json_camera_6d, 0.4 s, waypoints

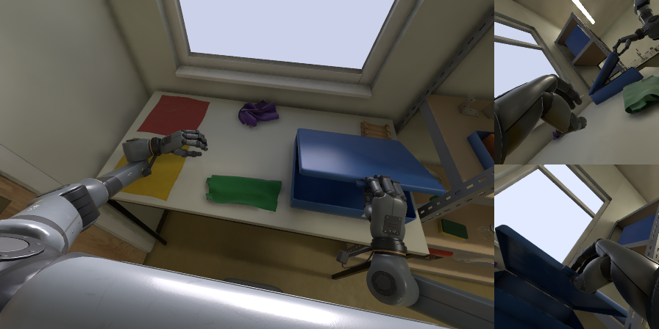R 315 59 544, 17 -47 87, 8 -87 -48, 9, tips 17 38 123, 25 62 124, 6 64 124, -14 59 120. L -169 -53 767, 79 21 57, -58 54 61, 27, tips 17 -25 124, 25 -68 125, 6 -68 124, -14 -68 121. Base. Head 10 56. Camera 1476, 0 -56 -83
{"right": {"position": [0.315, 0.059, 0.544], "rotation": [-0.982, -0.153, 0.108, 0.082, -0.872, -0.483], "gripper": 0.009, "thumb": [0.017, 0.038, 0.123], "index": [0.025, 0.062, 0.124], "middle": [0.006, 0.064, 0.124], "ring": [-0.014, 0.059, 0.120]}, "left": {"position": [-0.169, -0.053, 0.767], "rotation": [0.180, 0.813, -0.554, -0.584, 0.541, 0.605], "gripper": 0.027, "thumb": [0.017, -0.025, 0.124], "index": [0.025, -0.068, 0.125], "middle": [0.006, -0.068, 0.124], "ring": [-0.014, -0.068, 0.121]}, "base": [0.000, 0.000, 0.000], "head": [0.173, 0.978]}

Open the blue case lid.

{"right": {"position": [0.315, 0.048, 0.536], "rotation": [-0.982, -0.154, 0.105, 0.089, -0.884, -0.459], "gripper": 0.000, "thumb": [0.018, 0.046, 0.120], "index": [0.025, 0.059, 0.123], "middle": [0.006, 0.062, 0.124], "ring": [-0.014, 0.059, 0.120]}, "left": {"position": [-0.169, -0.053, 0.767], "rotation": [0.180, 0.813, -0.553, -0.584, 0.541, 0.605], "gripper": 0.027, "thumb": [0.017, -0.025, 0.124], "index": [0.025, -0.069, 0.125], "middle": [0.006, -0.068, 0.124], "ring": [-0.015, -0.068, 0.121]}, "base": [0.000, 0.000, 0.000], "head": [0.172, 0.978]}
